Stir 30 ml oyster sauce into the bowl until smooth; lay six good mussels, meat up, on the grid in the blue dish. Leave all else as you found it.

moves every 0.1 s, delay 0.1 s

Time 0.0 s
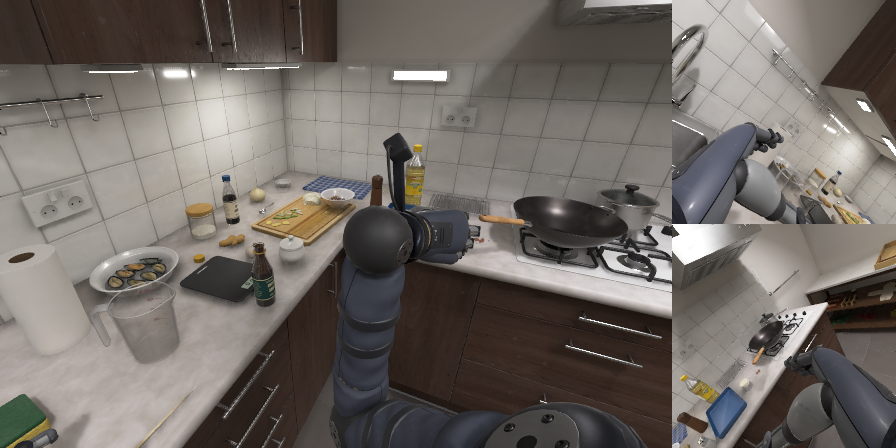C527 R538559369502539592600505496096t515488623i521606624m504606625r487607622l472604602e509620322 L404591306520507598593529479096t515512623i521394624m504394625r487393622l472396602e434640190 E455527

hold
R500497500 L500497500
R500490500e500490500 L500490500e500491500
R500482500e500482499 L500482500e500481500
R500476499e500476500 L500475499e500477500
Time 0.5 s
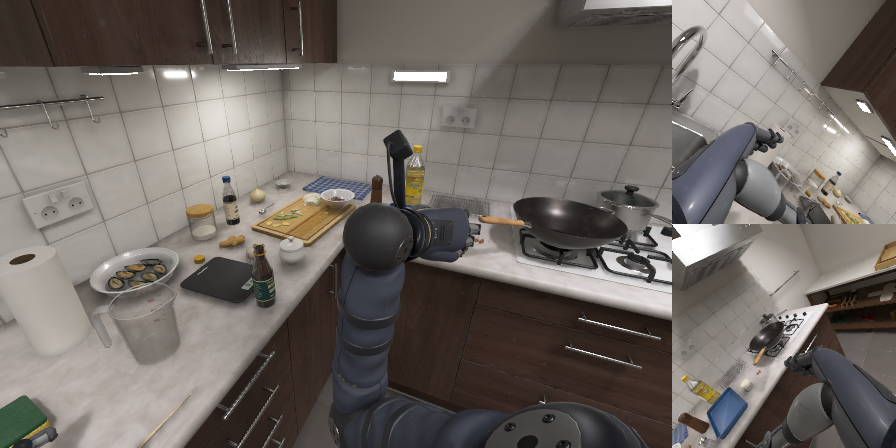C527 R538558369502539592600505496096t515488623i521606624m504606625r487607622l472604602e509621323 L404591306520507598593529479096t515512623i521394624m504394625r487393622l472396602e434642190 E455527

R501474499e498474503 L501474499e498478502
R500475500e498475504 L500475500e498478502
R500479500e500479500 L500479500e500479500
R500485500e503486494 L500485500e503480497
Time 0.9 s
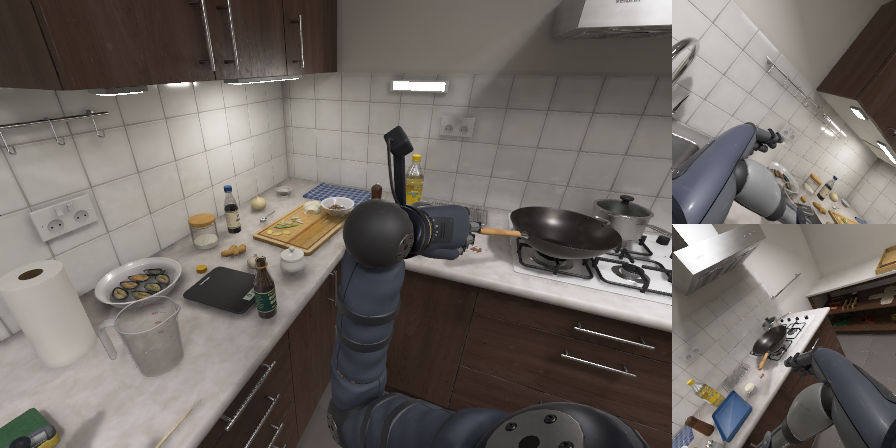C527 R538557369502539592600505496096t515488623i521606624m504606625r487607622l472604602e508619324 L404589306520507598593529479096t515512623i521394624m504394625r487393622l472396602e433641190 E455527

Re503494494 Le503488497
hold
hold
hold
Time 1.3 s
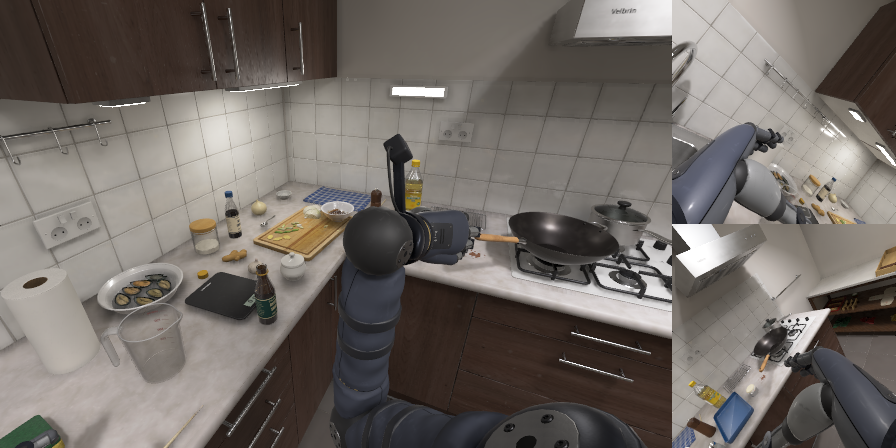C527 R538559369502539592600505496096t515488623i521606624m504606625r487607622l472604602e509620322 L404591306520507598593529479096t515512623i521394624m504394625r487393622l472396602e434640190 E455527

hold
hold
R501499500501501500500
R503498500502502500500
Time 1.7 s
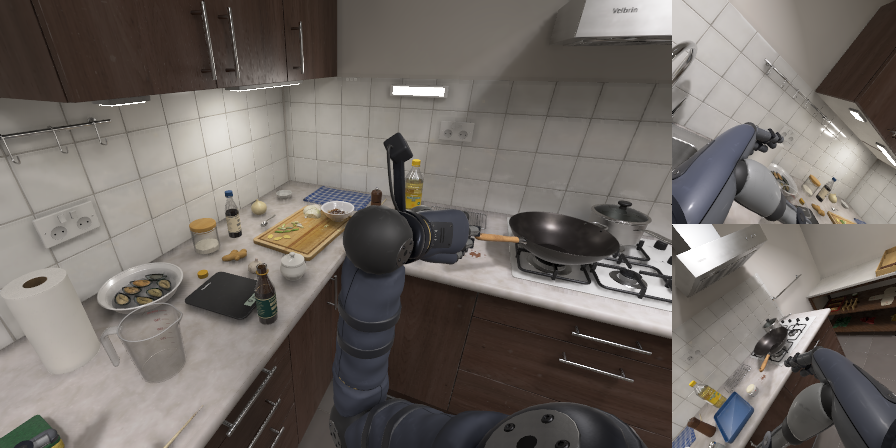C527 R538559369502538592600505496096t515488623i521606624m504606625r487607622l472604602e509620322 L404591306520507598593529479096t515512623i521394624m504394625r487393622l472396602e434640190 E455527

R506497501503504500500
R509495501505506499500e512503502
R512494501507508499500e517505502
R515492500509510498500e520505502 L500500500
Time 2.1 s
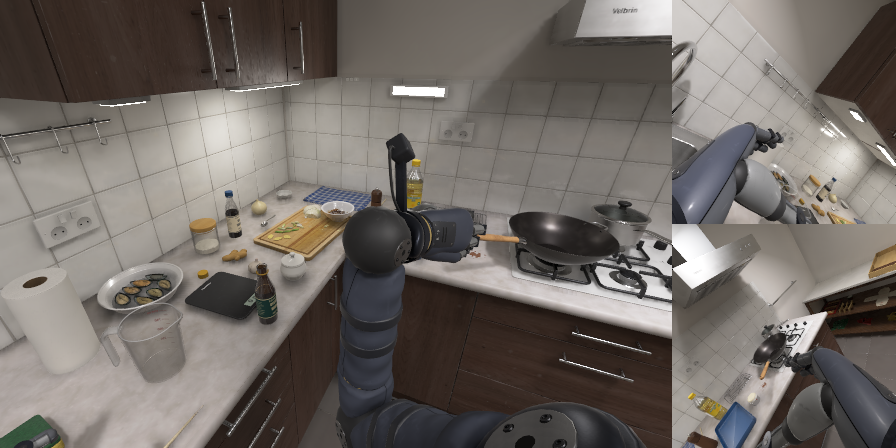C527 R541558369507534594599505490096t515488623i521606624m504606625r487607622l472604602e512621323 L404591306520507598593529479096t515512623i521394624m504394625r487393622l472396602e434640190 E455527

R517489500511511498500e522505502
R517486500514511497500e525506501
R517483499517512496500e528506501
R517481497519512495500e532505501
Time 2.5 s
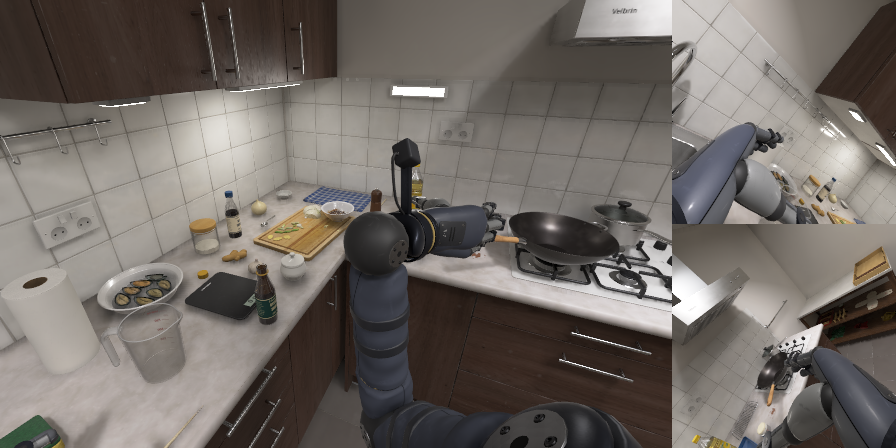C527 R549552369525515596596505474096t515488623i521606624m504606625r487607622l472604602e521623323 L404591306520507598593529479096t515512623i521394624m504394625r487393622l472396602e434640189 E455527

R516478496521511493500e535504501
R513474495524510491500e538502500
R508472494526508489500e540500500
R503470493528505487500e542497499
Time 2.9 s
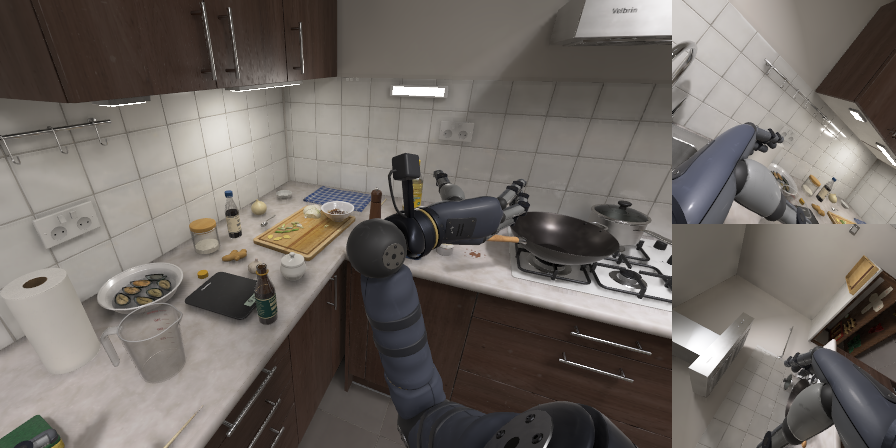C527 R555540367540481590592505461096t515488623i521606624m504606625r487607622l472604602e535625324 L404591306520507598593529479096t515512623i521394624m504394625r487393622l472396602e434640189 E455527

R498469493529502485500e544494499
R491468492530499483500e544490499
R484469492530494481500e544488499
R476472492529490478500e544485498
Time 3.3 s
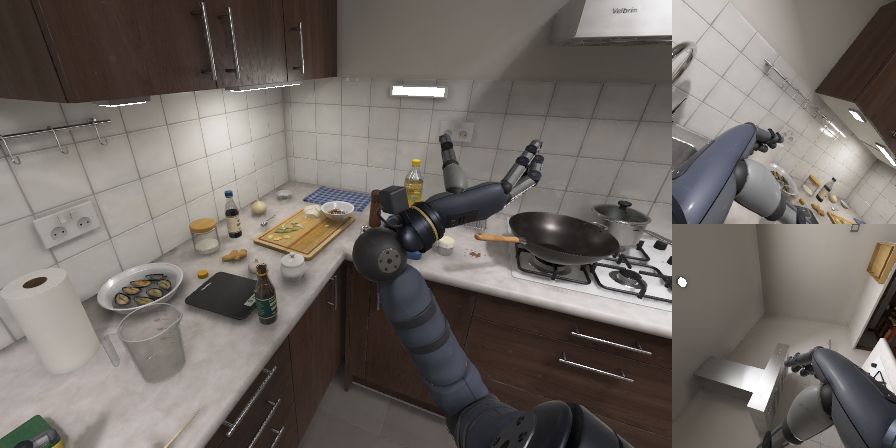C527 R553525364531437571592501460096t515488623i521606624m504606625r487607622l472604602e554623323 L404591306520507598593529479096t515512623i521394624m504394625r487393622l472396602e434640189 E455527

R468477492528486476500
R460483493525481472500e540483493
R452493494520478468500e537485489
R445505496514475465500e533488485
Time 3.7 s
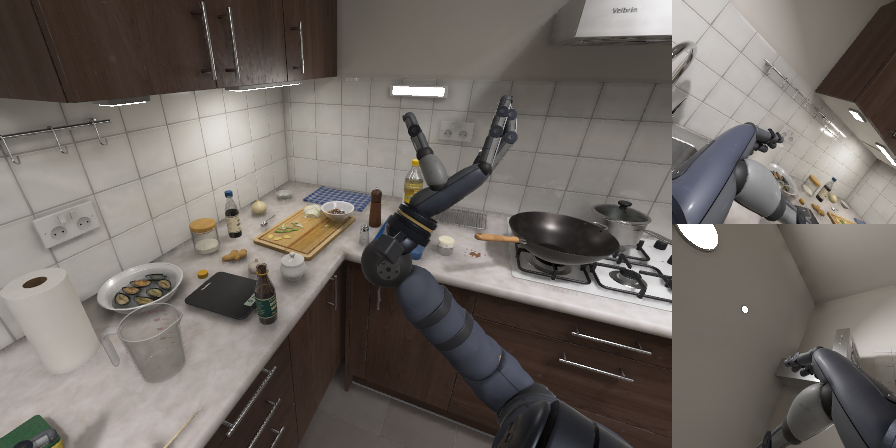C527 R536515360488411544595476478096t515488623i521606624m504606625r487607622l472604602e571616322 L404591306520507598593529479096t515512623i521394624m504394625r487393622l472396602e434640189 E455527

R441518499507472463500e530490483
R440528500500470462500e528490483
R443535500494470463500e526489485
R448537497490470466500e522486490
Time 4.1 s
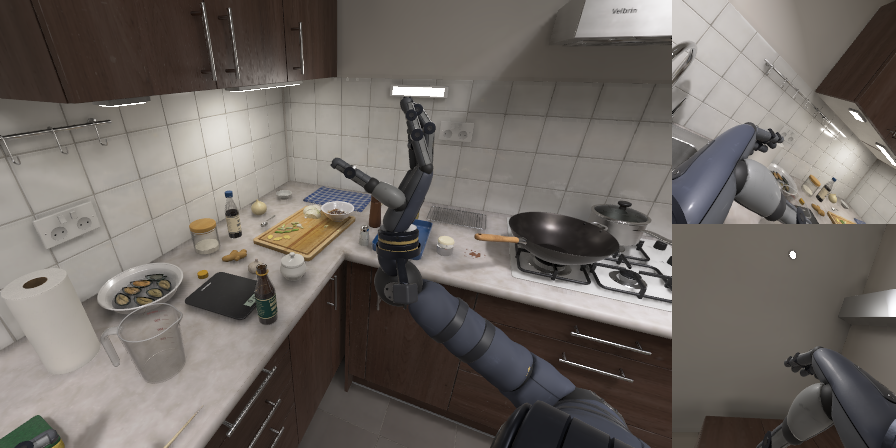C527 R509525358430431519571431511096t515488623i521606624m504606625r487607622l472604602e584611315 L404591306520507598593529479096t515512623i521394624m504394625r487393622l472396602e434640189 E455527

R453537494485470469500e519484494
R458536492481472472500e516483497
R463536492479475474500e514483499
R468536492477479476500e512482501
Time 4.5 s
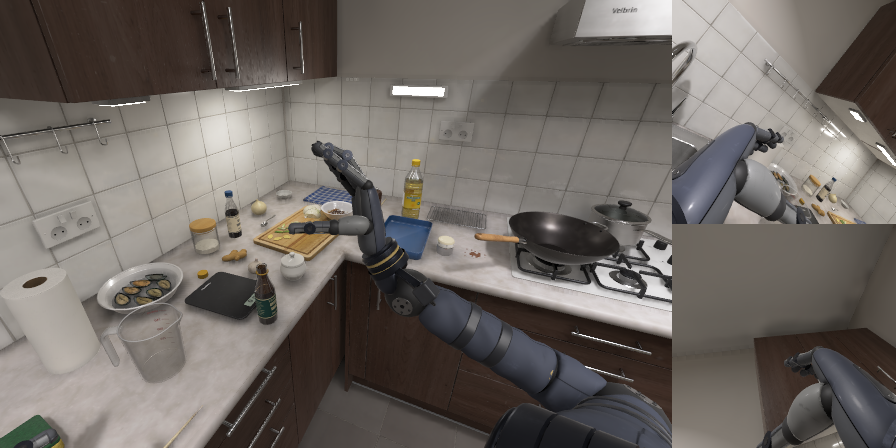C527 R488542355405470495523417550096t515488623i521606624m504606625r487607622l472604602e592605313 L404591306520507598593529479096t515512623i521394624m504394625r487393622l472396602e434640190 E455527

R473537494475483477500e511483501
R478537496474487479500e509483502
R483536498474491480500e508483503
R487536499475494482500
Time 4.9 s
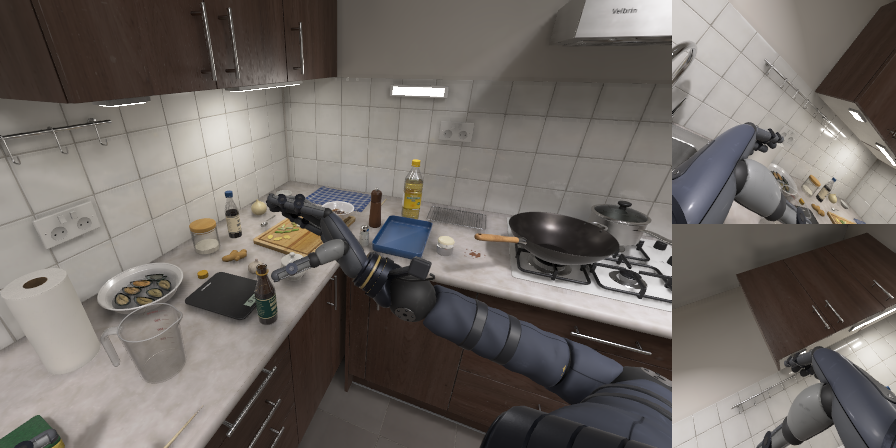C527 R477560353403496478484440579096t515488623i521606624m504606625r487607622l472604602e597598313 L404591306520507598593529479096t515512623i521394624m504394625r487393622l472396602e434640189 E455527

R490534501476498483500
R493532502477501485500e504487503
R496530503479503487500
R499527504481504488500e503487504
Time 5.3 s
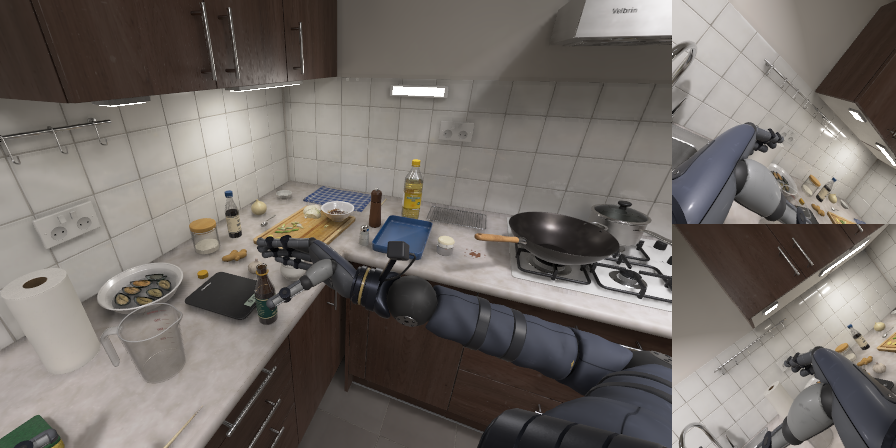C527 R474575353404510474472476593096t515488623i521606624m504606625r487607622l472604602e599592314 L404591306520507598593529479096t515512623i521394624m504394625r487393622l472396602e434640189 E455527

R501524504483505490500e503488504
R502521504486506492500e502490503
R502518504488506493500e501492503
R502515504490505494500e501492503
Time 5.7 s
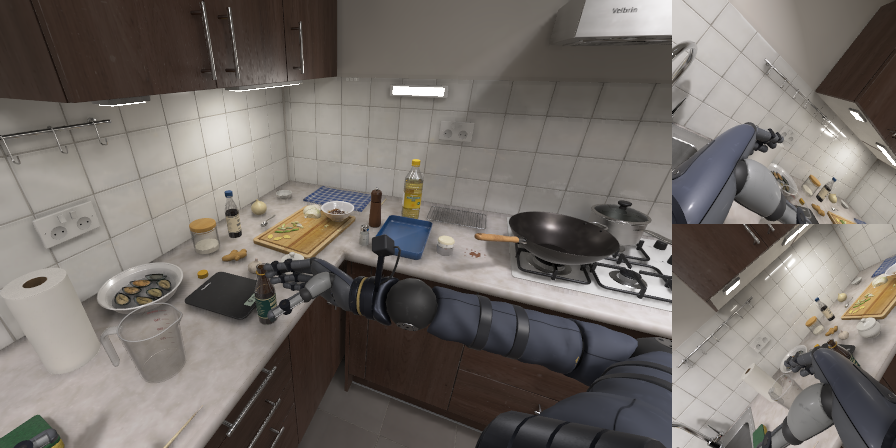C527 R474585355404518478478502598096t515488623i521606624m504606625r487607622l472604602e600587316 L404591306520507598593529479096t515512623i521394624m504394625r487393622l472396602e434640190 E455527

R502512503492504495500e501493503
R503509503494504496500e501495502
R502506502495503497500e501498501
R501503501497502499500e500498501
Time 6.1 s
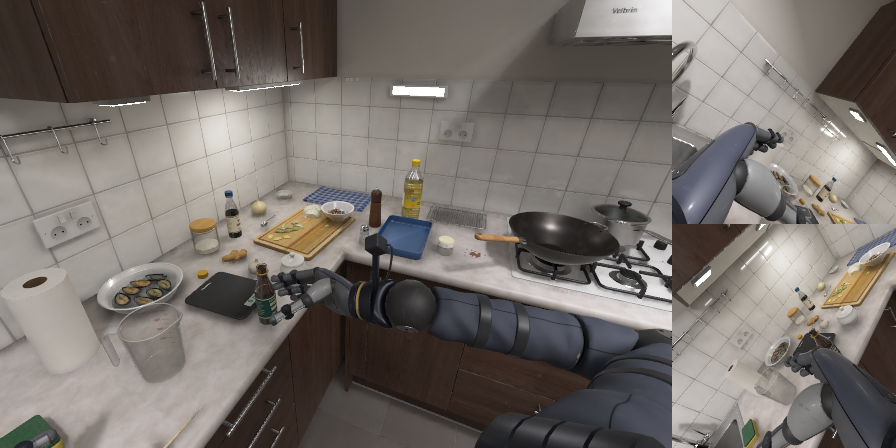C527 R475590357404522482485515598096t515488623i521606624m504606625r487607622l472604602e601584317 L404591306520507598593529479096t515512623i521394624m504394625r487393622l472396602e434640190 E455527

hold
hold
hold
L500486500t500498501i500502501m500502500r500503500l500502501
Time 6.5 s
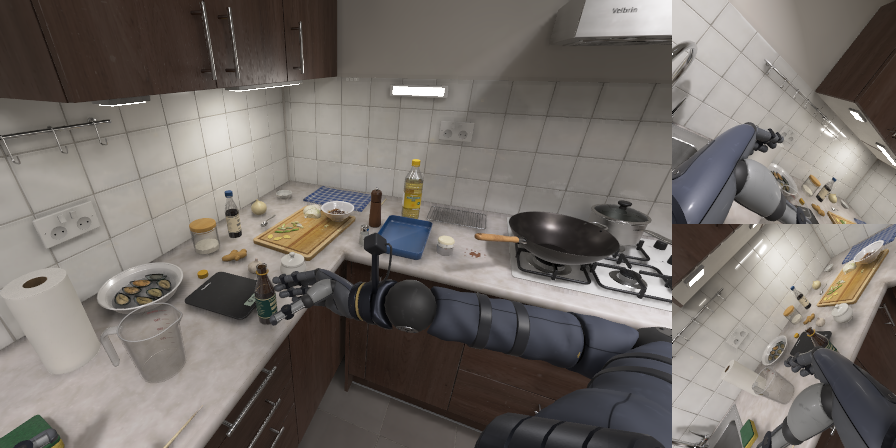C527 R475590357404522483486517598096t515488623i521606624m504606625r487607622l472604602e601584317 L404591306520507598593529479096t515512623i521394624m504394625r487393622l472396602e434640190 E455527

L500472500t500490501i500510501m500511500r500511500l500508504
L500460500t500489501i500511501m500512500r500512500l500508504
L500454500t500487500i500512500m500512500r500512500
L500449500t500488500i500511500m500512500r500512500l501505503e471485532
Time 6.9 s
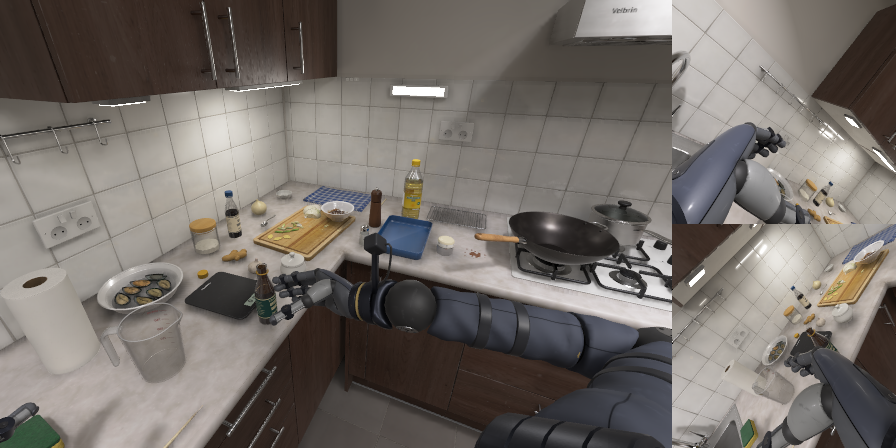C527 R475590357404522483486517598096t515488623i521606624m504606625r487607622l472604602e601584317 L404579306520507598593529479082t515502624i521405626m504404625r488404622l472403606e430639195 E455527

L500448500t500487500i500512500m500512500r500512500l501512503e469481534
L500449500t500486500i500512500m500512500r500512500l500514503e468477535
L500449500t500487500i500511500m500512500r500512500l500512501e460470531
L500450499t499500500i500501500m500501500r500506500e461465530
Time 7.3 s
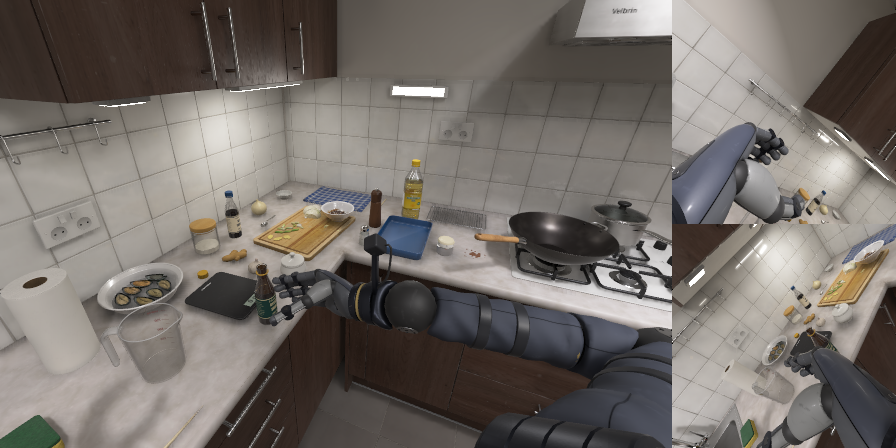C527 R475591357404522483486517598096t515488623i521606624m504606625r487607622l472604602e601584317 L404560306520507598593529479056t515488624i521418626m504417625r488417622l473415610e417632209 E455527

L500453499t500490498i500506499m500503499r500505500l500505499e470466530
L500461499t500499500i500504500m500504500r500503500l500501500
L500471500t500497500i500505500m500505500r500503500l500504500
L500484500t500499501i500503500m500504500r500502500
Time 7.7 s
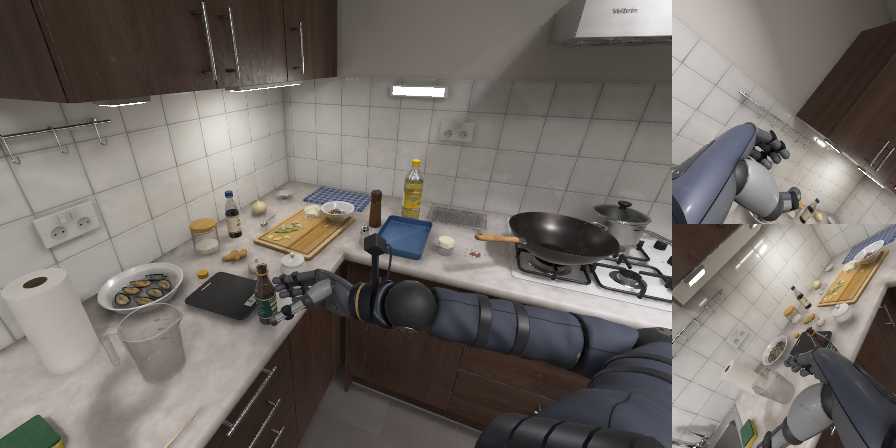C527 R475590357404522483486517598096t515488623i521606624m504606625r487607622l472604602e601584317 L404539306520507598593529479039t515480624i521426625m504424625r488426622l473422609e404618222 E455527

Lt501487498i500506499m500502499
Lt503471492i500515497m500507498
Lt500495499i500503500m500502500
Lt499511502i500495501m500499501
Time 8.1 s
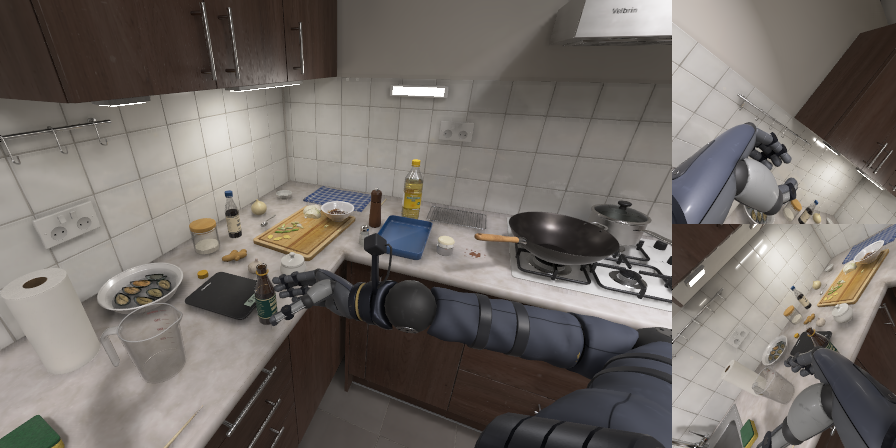C527 R475590357404522483486517598096t515488623i521606624m504606625r487607622l472604602e601584317 L404536306520507598593529479014t516462621i521436624m504430624r488427622l473425609e402615225 E455527

B501500496
B504500490
B507500482
B511500474
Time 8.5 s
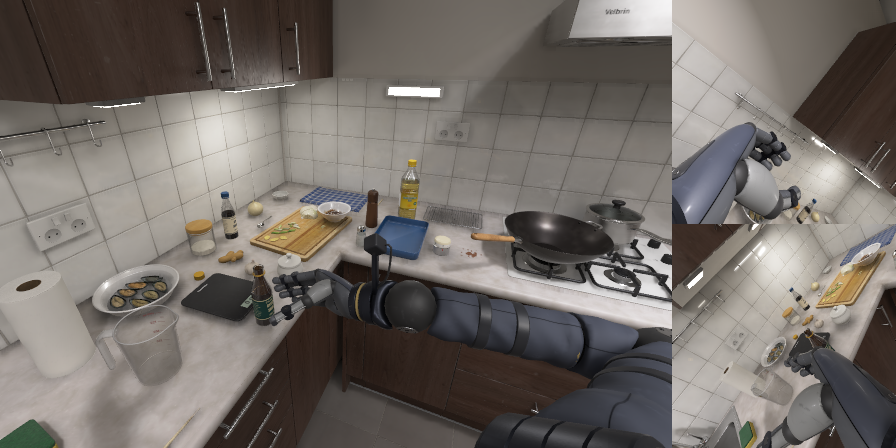C527 R475590357404522483486517598096t515488623i521606624m504606625r487607622l472604602e600584318 L404536306520507598593529479035t515478624i521428625m504427625r488427622l473425609e402615224 E455527

R500501502 L500501502 B513500467
B516499460
L501500501 B518499453
R501500500 L501499501 B521499447
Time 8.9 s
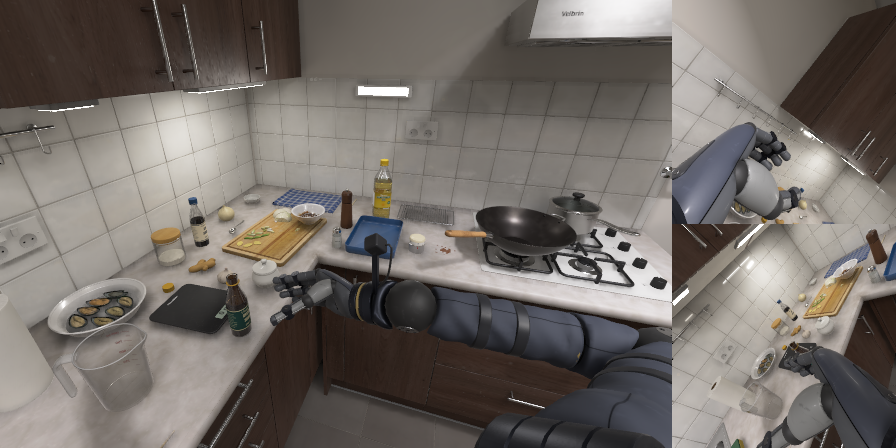C527 R476590357404522483486517598096t515488623i521606624m504606625r487607622l472604602e600584318 L404536306520507598593529479036t515479624i521428625m504427625r488427622l473425609e403615222 E455527

R501500500 B523499443
B526499437
B528498432
B529498426
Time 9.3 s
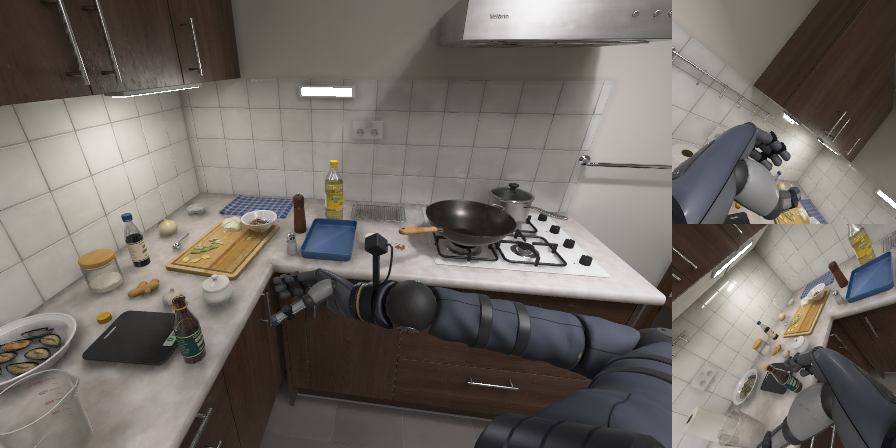C527 R476590357404522483486517598096t515488623i521606624m504606625r487607622l472604602e601584317 L404536306520507598593529479036t515479624i521428625m504427625r488427622l473425609e403615225 E455527

R501500501 L501500501 B530498424
B532498422
R501500500 B533497418
B533497415
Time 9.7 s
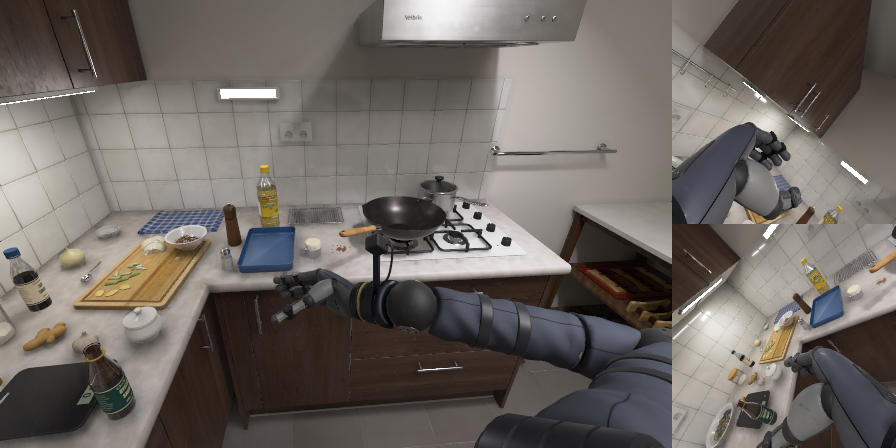C527 R476590357404522483486517598096t515488623i521606624m504606625r487607622l472604602e599584318 L404536306520507598593529479036t515479624i521428625m504427625r488427622l473425609e404615221 E455527

R501500501500501500500 B534497416
B535497417
R500500499500500500500 B534497415
B534497416
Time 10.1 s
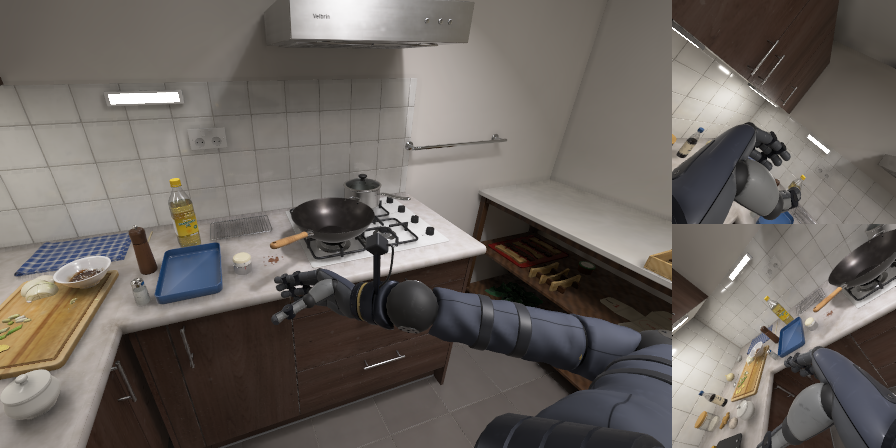C527 R476590357404522484487517598096t515488623i521606624m504606625r487607622l472604602e599584318 L404536306520507598593529479036t515479624i521428625m504427625r488427622l473425609e404615220 E455527

R501500500 B533497418
B533497420
L501500500 B531497422
B530497427
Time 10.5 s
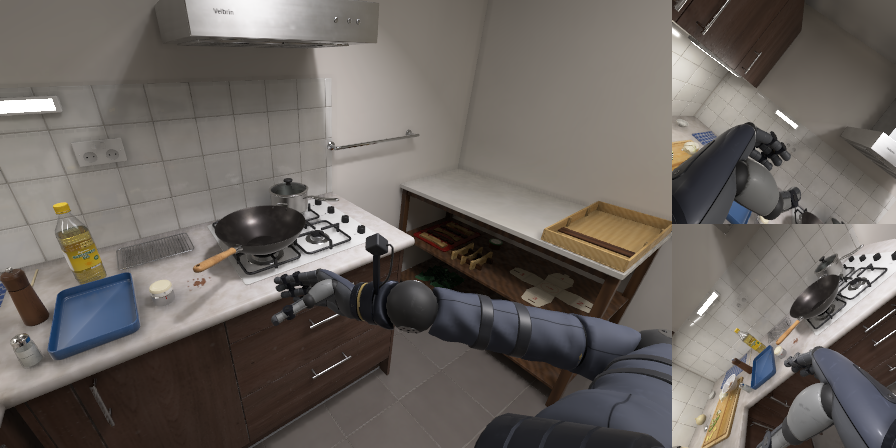C527 R476591357404522483487517598096t515488623i521606624m504606625r487607622l472604602e600584318 L404536306520507598593529479036t515479624i521428625m504427625r488427622l473425609e404615221 E455527

B528498431
R500499499 B527498436
B524498439
B522498444
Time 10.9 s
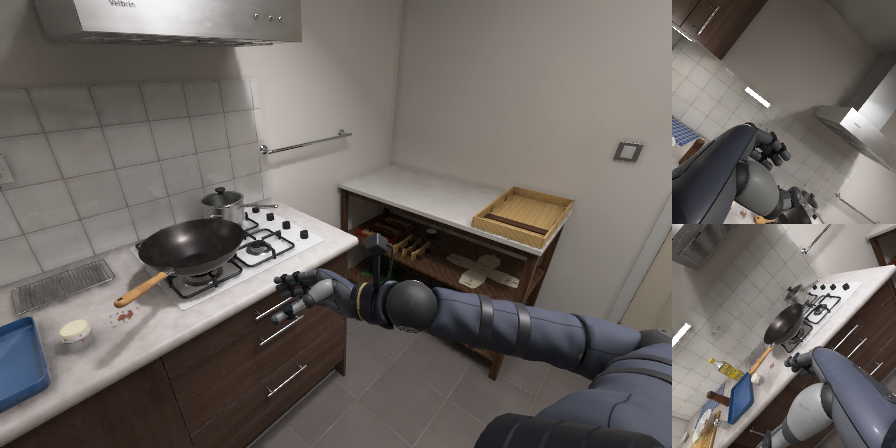C527 R476590357404522483487517598096t515488623i521606624m504606625r487607622l472604602e600584317 L404536306520507598593529479036t515479624i521428625m504427625r488427622l473425609e404615221 E455527

R500500499 B520498451
L501499498 B518498457
B514499464
B511499471
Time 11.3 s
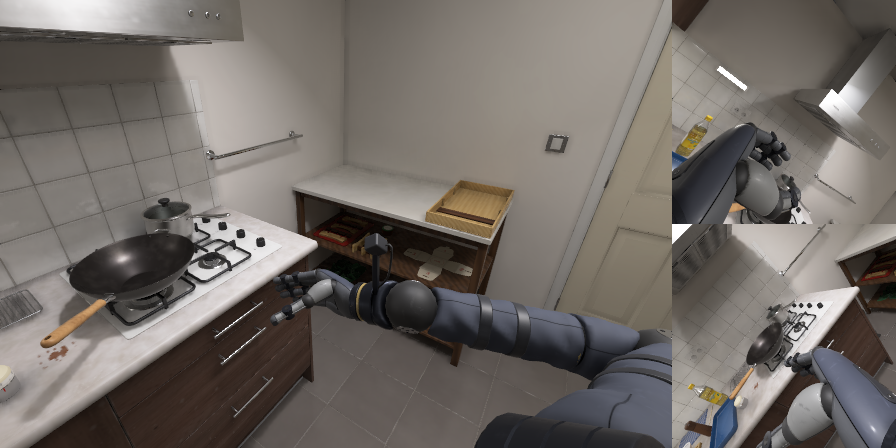C527 R476591357404522483487517598096t515488623i521606624m504606625r487607622l472604602e600584317 L404536306520507598593529479036t515479624i521428625m504427625r488427622l473425609e403615223 E455527

B509499477
R500499498 L500499498 B506499483
R499500499 L499500499 B503499491
B504499499
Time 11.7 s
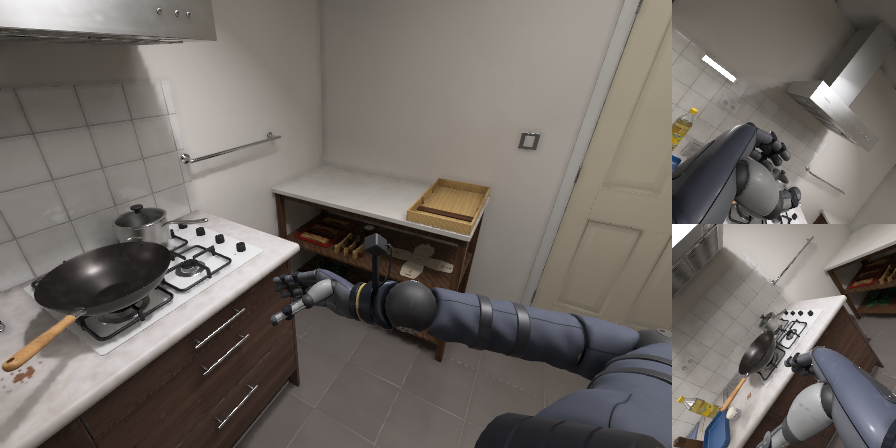C527 R476591357404522483487517598096t515488623i521606624m504606625r487607622l472604602e601584316 L404536306520507598593529479036t515479624i521428625m504427625r488427622l473425609e403615224 E455527

B510499508
B520499521
R497501502 L497501502 B531500537
B541501551
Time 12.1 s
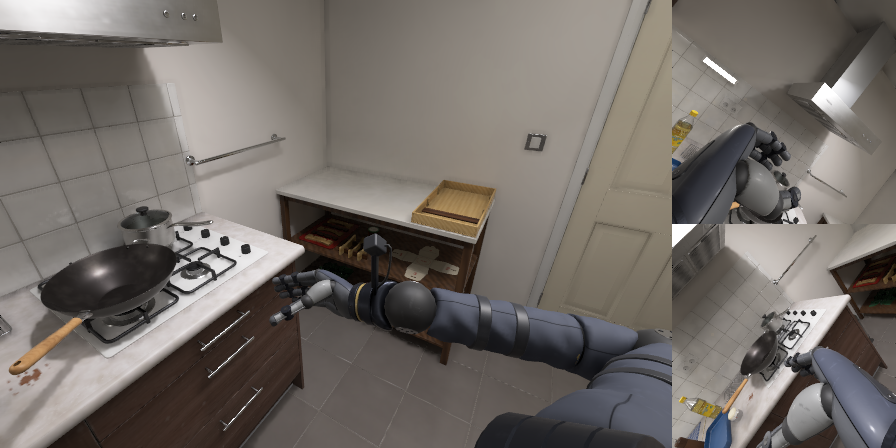C527 R475590357404522483487516598096t515488623i521606624m504606625r487607622l472604602e601585316 L403536306520507598593529479036t515479624i521428625m504427625r488427622l473425609e402615226 E455527

R493501503500499499500 L493503502 B549502561
B556503568
B562505575
R499500499 B566506579
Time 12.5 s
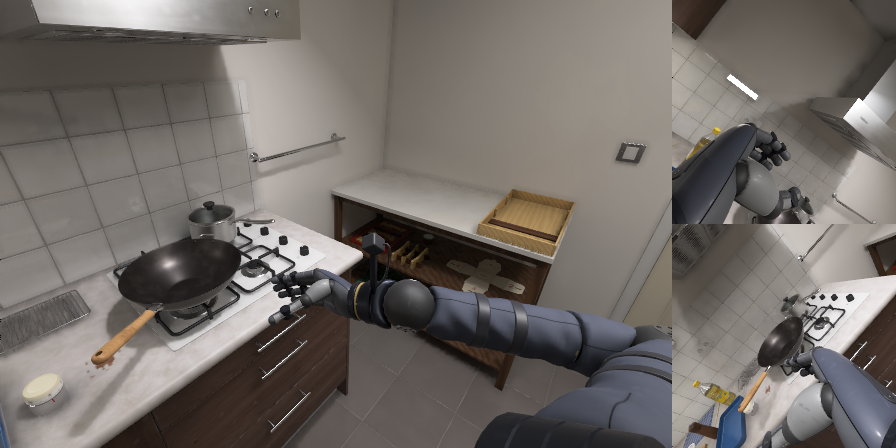C527 R475590357404522483486516598096t515488623i521606624m504606625r487607622l472604602e605584313 L403536306520507598593529479036t515479624i521428625m504427625r488427622l473425609e404615224 E455527

B569506579
B570506577
L498500499 B570506576
B567506574
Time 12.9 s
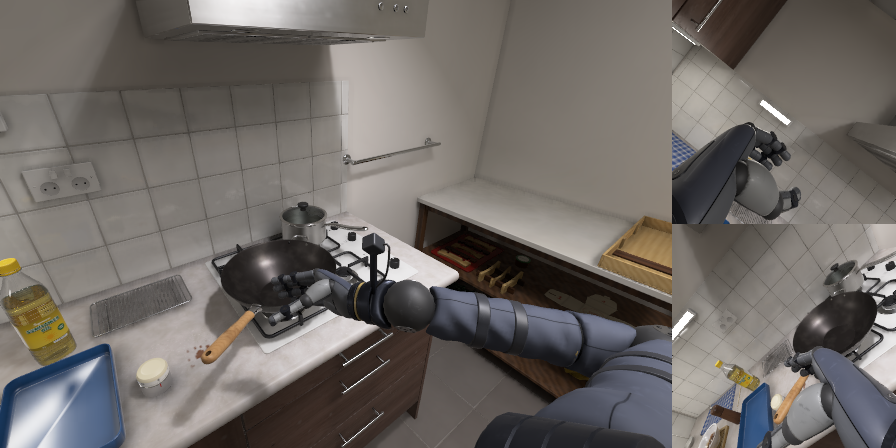C527 R475591357404522483486517598096t515488623i521606624m504606625r487607622l472604602e606584311 L403536306520507598593529479036t515479624i521428625m504427625r488427622l473425609e405615224 E455527

B563506568
B557505560
B551504551
B542504542
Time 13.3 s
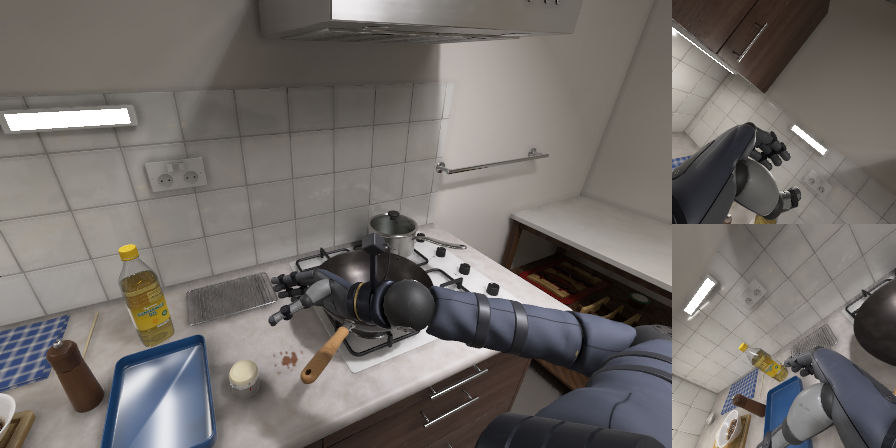C527 R475591357404523483486517598096t515488623i521606624m504606625r487607622l472604602e605584313 L403537306520507598593529479036t515479624i521428625m504427625r488427622l473425609e405615224 E455527

R503499498 L503498499 B533503532
B523502520
R504498497 L504498498 B513502508
R505498498 L506498498
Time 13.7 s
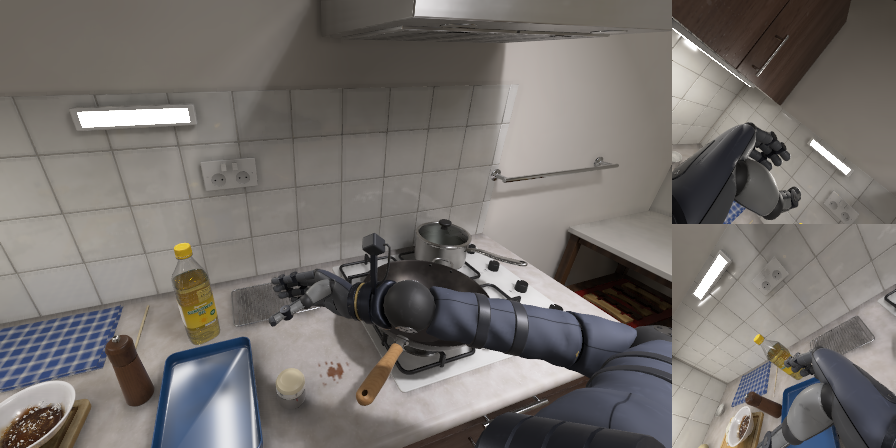C527 R475591357404523483486517598096t515488623i521606624m504606625r487607622l472604602e602584317 L403537306520507598593529479036t515479624i521428625m504427625r488427622l473425609e403615224 E455527

hold
hold
hold
hold
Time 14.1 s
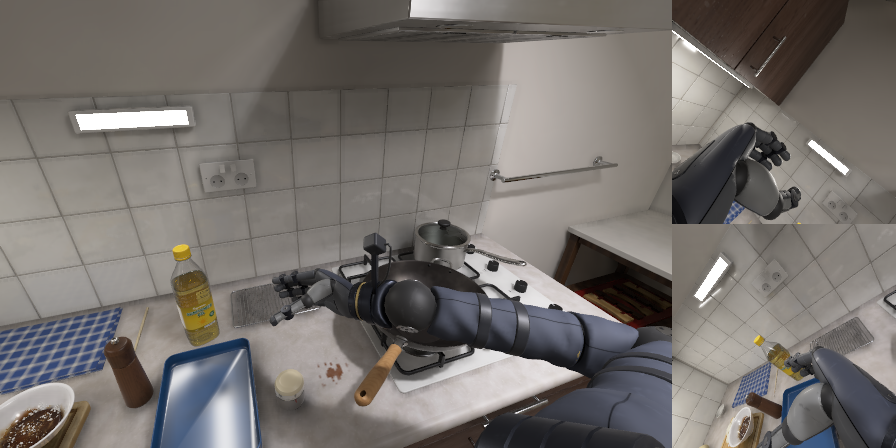C527 R475590357404522483486516598096t515488623i521606624m504606625r487607622l472604602e600584317 L404536306520507598593529479036t515479624i521428625m504427625r488427622l473425609e402615225 E455527

hold
hold
hold
B500500500 E502501
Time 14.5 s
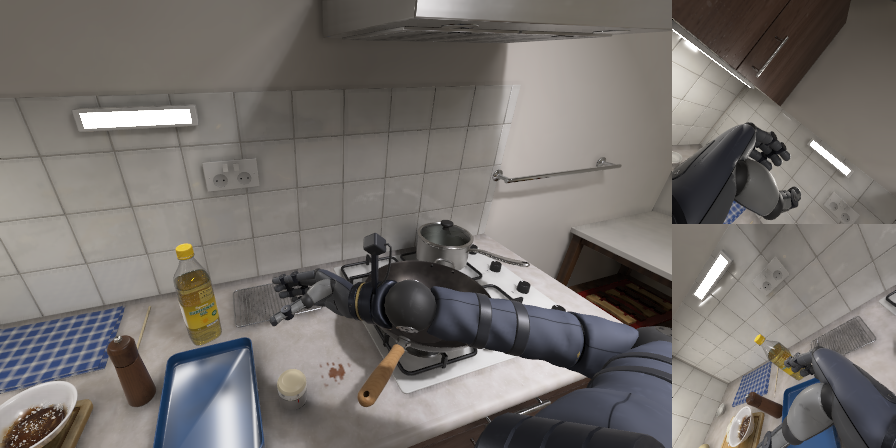C527 R475591357404522483486517598096t515488623i521606624m504606625r487607622l472604602e601584317 L404536306520507598593529479036t515479624i521428625m504427625r488427622l473425609e403615225 E455527

E516504
E543512
E576521
E608530
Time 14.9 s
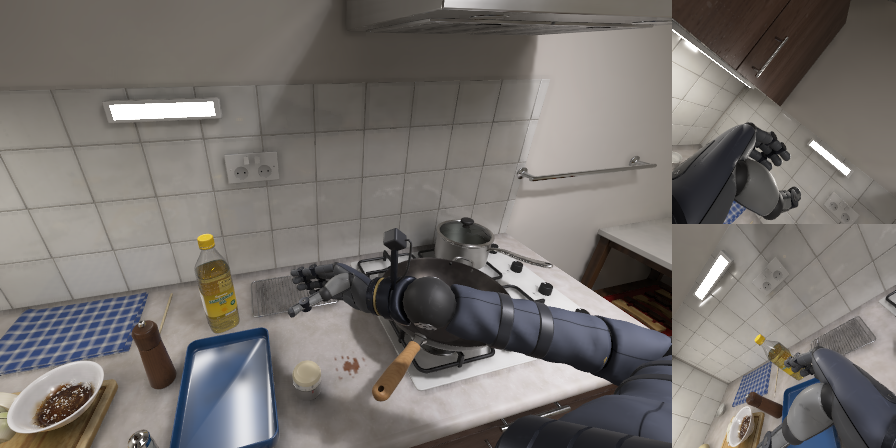C529 R488590359403522492496516599096t515488623i521606624m504606625r487607622l472604602e609583307 L412536315529507595591529470036t515479624i521428625m504427625r488427622l473425609e403614234 E461529

E632537
E644541
E643541
E630537
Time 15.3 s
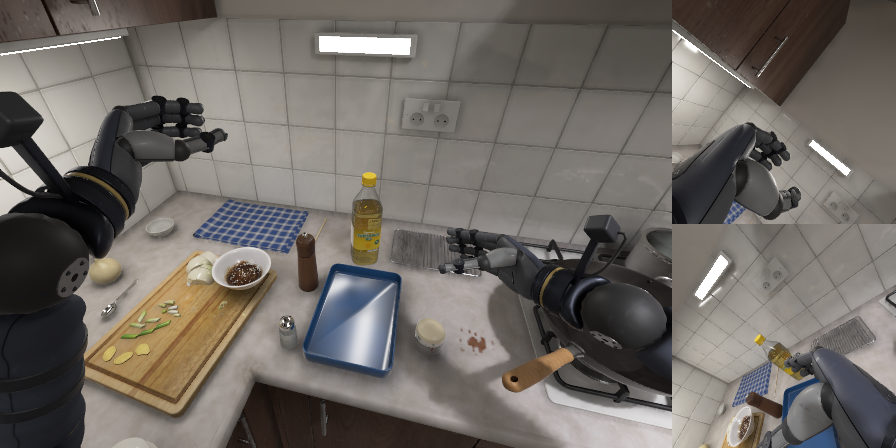C538 R557587347413522544547516586096t515488623i521606624m504606625r487607622l472604602e634580240 L469532349575507566562529427036t515479624i521428625m504427625r488427622l473425609e420611285 E492538

E604529
E570519
hold
hold
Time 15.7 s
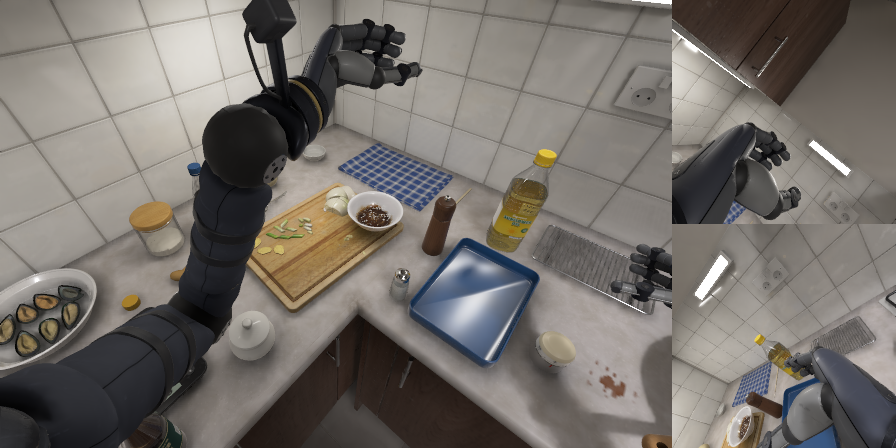C544 R601584313439522576579516559096t515488623i521606624m504606625r487607622l472604602e626578184 L522530352595507529526529408036t515479624i521428625m504427625r488427622l473425609e450609314 E517544

hold
hold
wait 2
L501500502
L505502514497500499500e496494505
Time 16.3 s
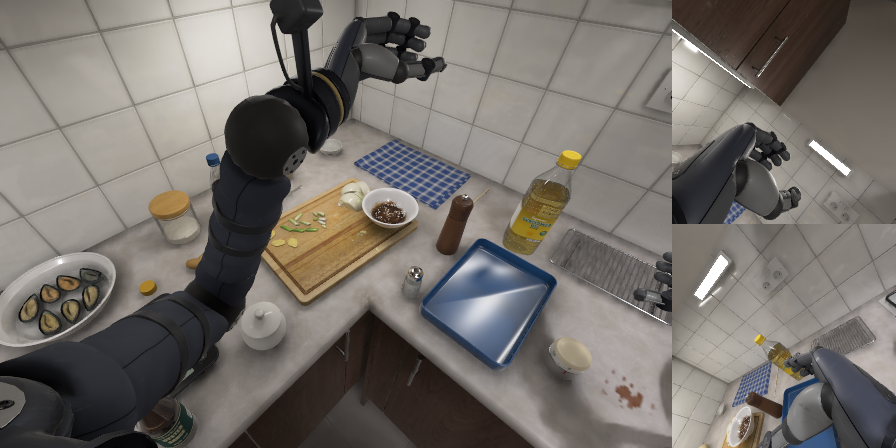C545 R603584310441522578581516556096t515488623i521606624m504606625r487607622l472604602e624577180 L526530351596507526523529407036t515479624i521428625m504427625r488427622l473425609e453608316 E518545

L510504529493501499500e492489510
L513508542489501498500e498488510
L514511550487501497500e508490507
L513515553486500497500e508490507
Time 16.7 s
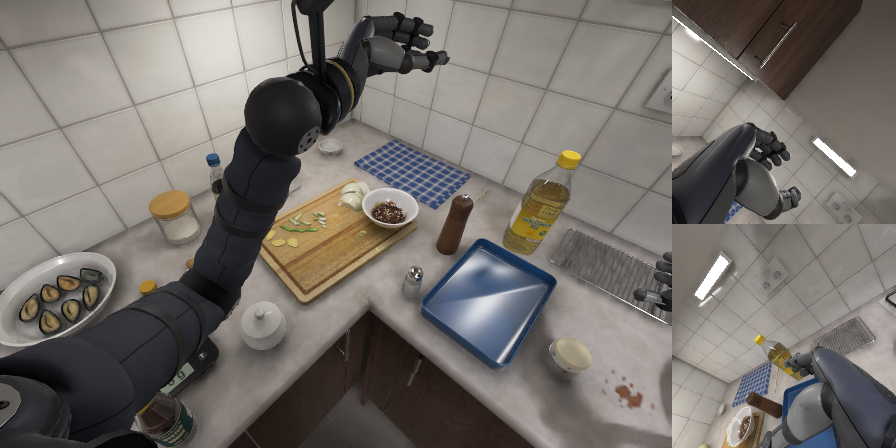C545 R603584310441522578581516556096t515488623i521606624m504606625r487607622l472604602e624577180 L530532362597508524522520405036t515479624i521428625m504427625r488427622l473425609e451605319 E518545

L511517552486499497500e499485510
L507521551485497497500e498486510
L503525550484496497500
L500529549483496497500
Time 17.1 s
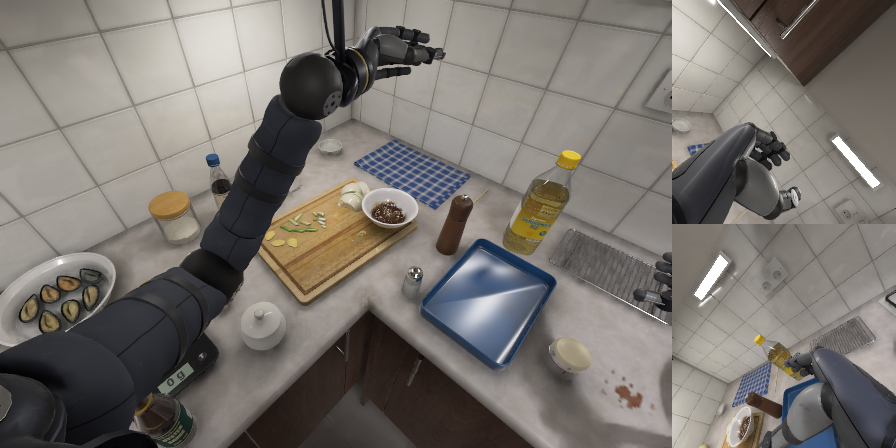C545 R603584310441522578581516556096t515488623i521606624m504606625r487607622l472604602e624577180 L534539384597508524524499403036t515479624i521428625m504427625r488427622l473425609e452600322 E518545

L498532547483495497500e504492504
L494534543484494497500e496490506
L490537541484493497500e496492505
L486538538484493497500
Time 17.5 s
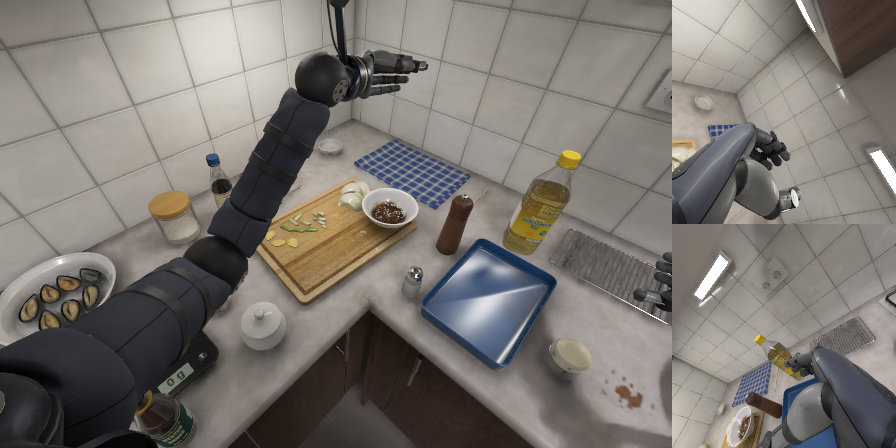C545 R603584310441522578581517556096t515488623i521606624m504606625r487607622l472604602e624577180 L534552404596510528529474408036t515479624i521428625m504427625r488427622l473425609e454596324 E518545

L485541535484493497500
L485541530483492497500
L486540526483491498500e504496501
L486537519483490498500e497493504
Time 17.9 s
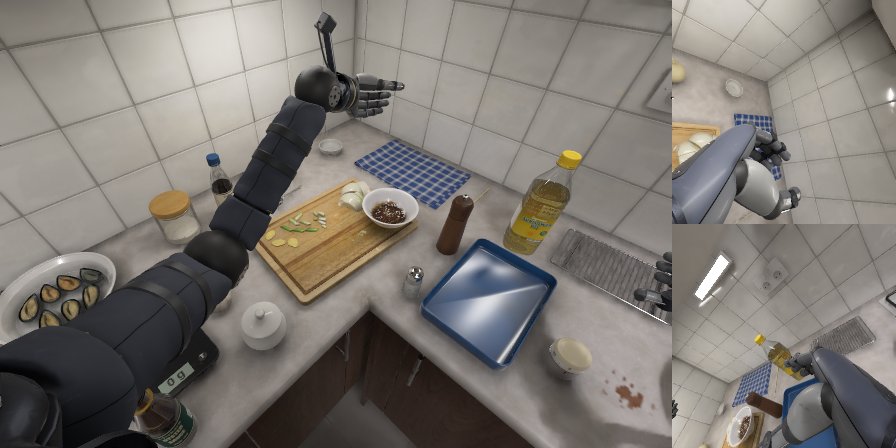C545 R603584310441522578581516556096t515488623i521606624m504606625r487607622l472604602e624577180 L528570419593513534536452420036t515479624i521428625m504427625r488427622l473425609e455594325 E518545

L486535513483490498500e496493504
L486533507483490498500e500497502
L488531502483491497500e503500500
L491528495483490498500
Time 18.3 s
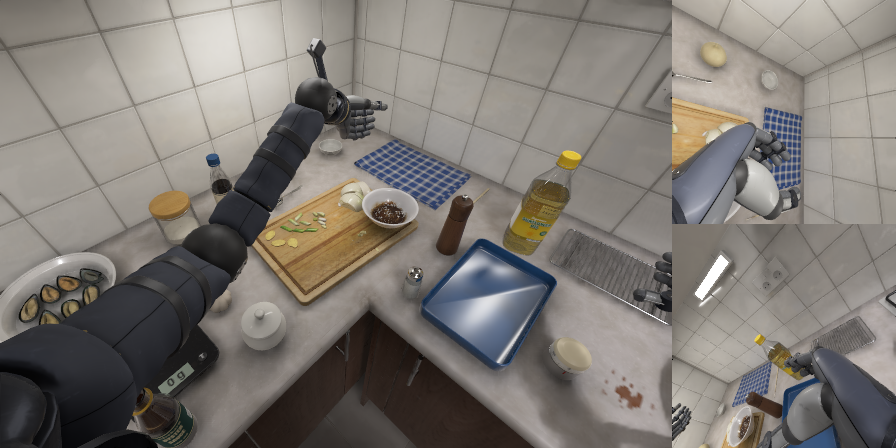C545 R603584310441522578581516556096t515488623i521606624m504606625r487607622l472604602e624577180 L522585426588520543544433441036t515479624i521428625m504427625r488427622l473425609e455592326 E518545

L492525490483490498500
L492523484483490498500
L492521479483490498500
L493519474484490499500
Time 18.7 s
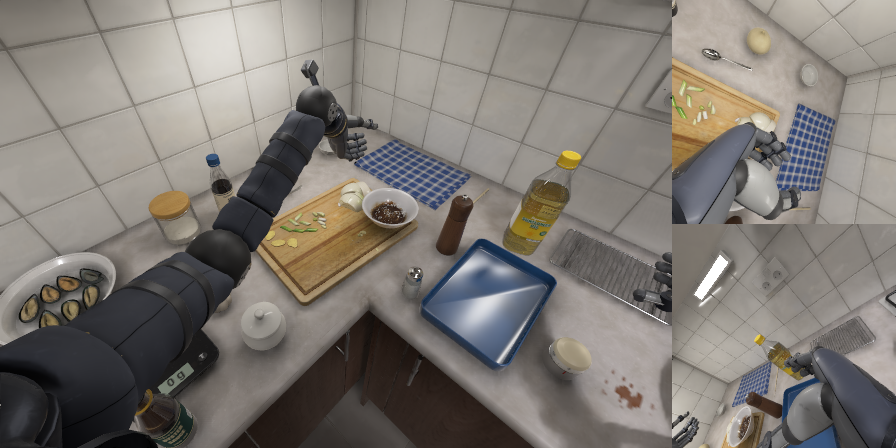C545 R603584310441522578581517556096t515488623i521606624m504606625r487607622l472604602e624578180 L518596423583527549548421463036t515479624i521428625m504427625r488427622l473425609e456595325 E518545

L494518471484490499500
L495516468483490498500
L496515466483490498500e500512492
L496516466484490499500
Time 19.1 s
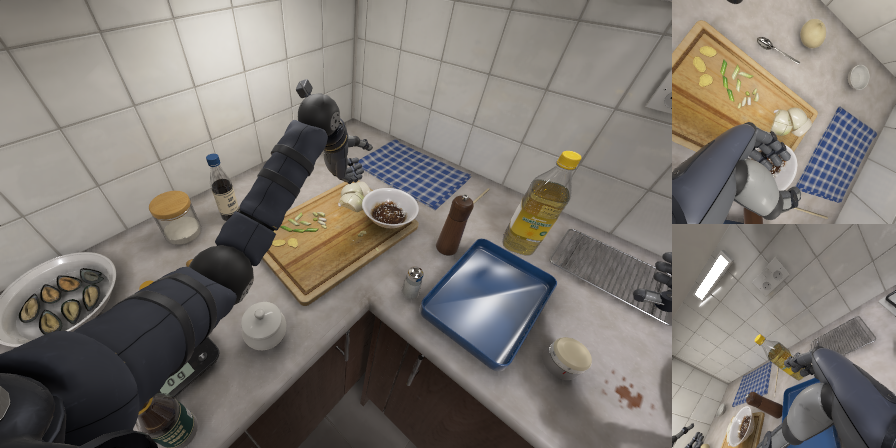C545 R603584310441522578581516556096t515488623i521606624m504606625r487607622l472604602e624578180 L515605411575539553549413494036t515479624i521428625m504427625r488427622l473425609e456600321 E518545

L496518466484490499500
L498523468483490498500
L501527472484490498500
L504529483489493499500
